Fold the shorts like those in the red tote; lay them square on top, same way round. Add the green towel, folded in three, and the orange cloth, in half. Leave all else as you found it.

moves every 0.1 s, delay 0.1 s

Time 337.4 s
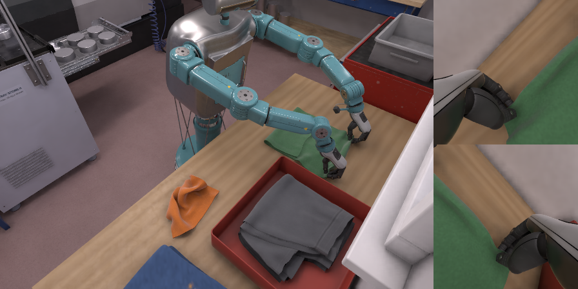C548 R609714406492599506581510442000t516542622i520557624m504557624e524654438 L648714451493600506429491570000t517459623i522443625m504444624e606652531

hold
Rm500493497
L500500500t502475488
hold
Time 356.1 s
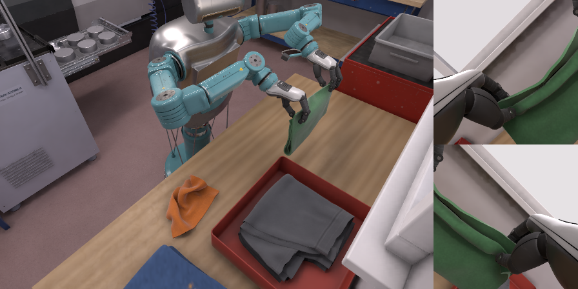C548 R562646408534591475574458447004t517541623i519560625m504560625e467624396 L598646448529590469437543564003t517458622i521440625m504440625e603623547

B500434499
B500432499
B500431499
B500431500
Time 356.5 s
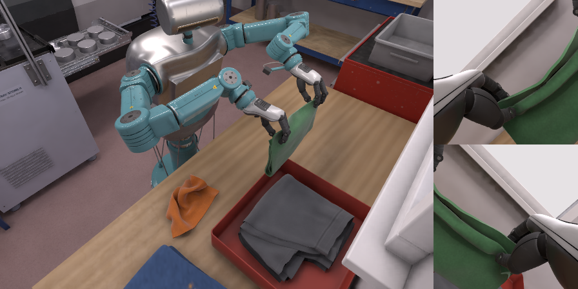C548 R542646385534591475574458447004t517541623i519560625m504560625e448624375 L579646426529590469437543564003t517458622i521440625m504440625e584623526

B500433500
B500436500
B500439499
B500444499
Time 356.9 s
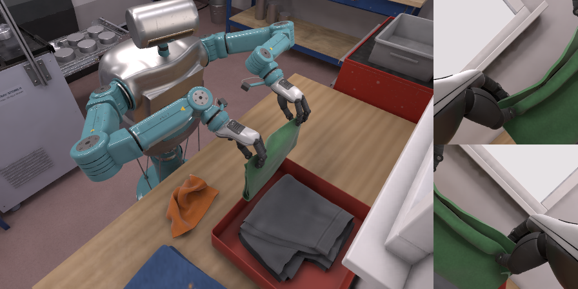C548 R523646364534591475573458447004t517541623i519560625m504560625e428624353 L559646404529590469437543565003t517458622i521440625m504440625e564623503

B500450499
B500456500
B500464500
B500472500
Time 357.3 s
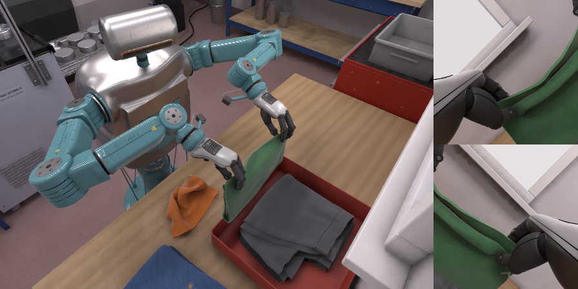C548 R508646348534591475573458447004t517541623i519560625m504560625e413624336 L545646388529590469437543565003t517458622i521440625m504440625e549623486

B500481500
B500490500
hold
hold
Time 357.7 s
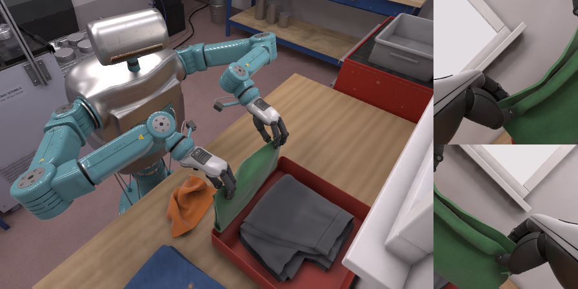C548 R504646342535591475573458447004t517541623i519560625m504560625e407624330 L540646383530590469437543565003t517458622i521440625m504440625e543623480

hold
hold
hold
R515501495499500499500 L515501494499500499500
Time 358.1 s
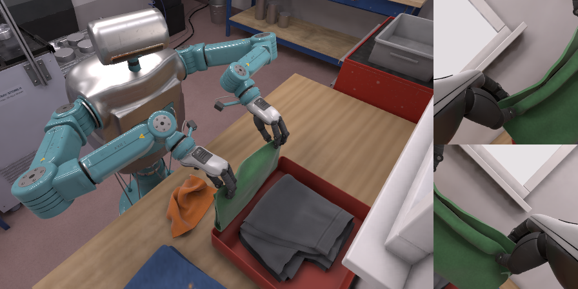C548 R504646342534591475573458447004t517541623i519560625m504560625e407624330 L540646383529590469437543565003t517458622i521440625m504440625e543623480

R529503489498500497500 L530503489498501498500
R536506486498500497500 L537505487497501497500
R535505486497500496500 L535505487497500497500i499521491
R532505487497500496500e520505507 L531505487496500496500e501506497
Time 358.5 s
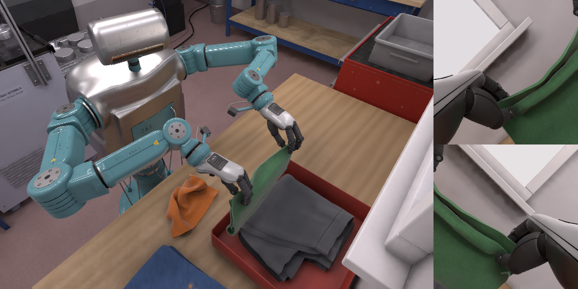C548 R515648338537589473572454448004t517541623i519560625m504560625e413626331 L552648378531589466439546564003t518458622i521440625m504440625e544626480

R531506488497500496500e519504507 L530506488496500496500
R529507488498500496500 L529506489497500497500i495520492
R528507489498500496500 L527507489497500497500
R525507489498500496500 L524507489497500497500
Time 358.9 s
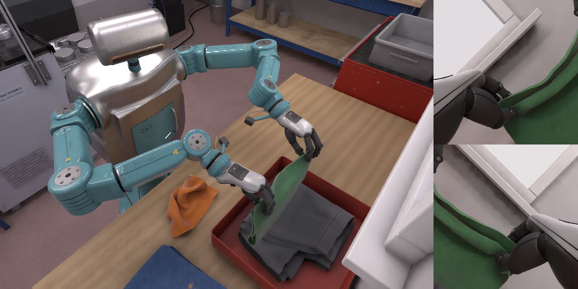C548 R528650332541586470570449449004t517541622i519561625m504560625e421629333 L564650373535586462440552562003t519458622i524441626m504440624e545629479

R522508490497500497500 L522508491497500497500
R520509490497500497500 L520509491497500497500t501476489
R519509490498500496500t502523489 L519510491497500497500
R518511490498500496500 L519511490498500498500i498521491
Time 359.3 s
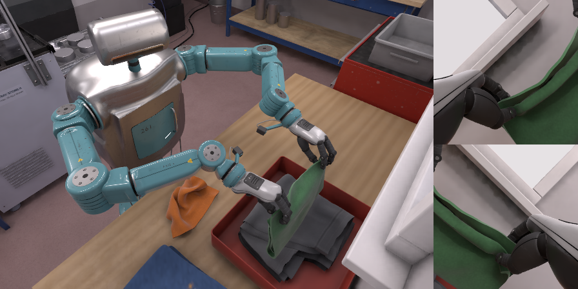C548 R537653328544583467568445451004t517541622i519561625m504560625e428633336 L574653368539583459443556559002t518458623i522441626m504440624e545633476

R518511491498500496500e511508507 L518511491497500497500e499507492
R517513491498500497500 L518513491497500497500
R517513492497500497500 L516513492497500497500
R515515492497500497500 L515515492498500498500
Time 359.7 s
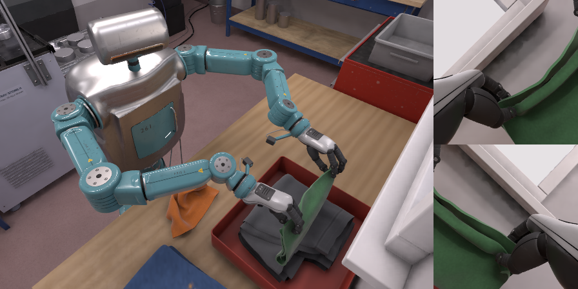C548 R545658324548580465565441453004t517542622i519561625m504560625e432636339 L581658364541580456445560557002t518457623i523440626m504440625e544637473

R514514492498500497500 L514514492498500498500
R512514494499500497500 L512514493498500498500
R510514495499500497500 L510514495498500498500
R507514496499500498500 L507514497498500498500
